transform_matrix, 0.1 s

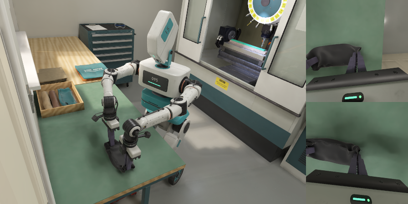R 574 33 23, 2 8 -100, -35 -93 -8, 3. L 641 214 24, -3 -8 -100, 35 93 -8, 5. Base. Camera 1191 687 837, -72 -47 -51, -59 80 8
right matrix: 0.938 -0.347 0.023 0.574 -0.348 -0.935 0.075 0.033 -0.004 -0.078 -0.997 0.023; gripper: 0.003
left matrix: -0.936 0.350 -0.029 0.641 0.352 0.933 -0.078 0.214 0.000 -0.083 -0.997 0.024; gripper: 0.005
base: 0.000 0.000 0.000

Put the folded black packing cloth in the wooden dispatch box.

right matrix: 0.941 -0.338 0.031 0.573 -0.339 -0.938 0.076 0.032 0.004 -0.082 -0.997 0.034; gripper: 0.001
left matrix: -0.939 0.343 -0.019 0.641 0.343 0.936 -0.078 0.214 -0.009 -0.080 -0.997 0.035; gripper: 0.000
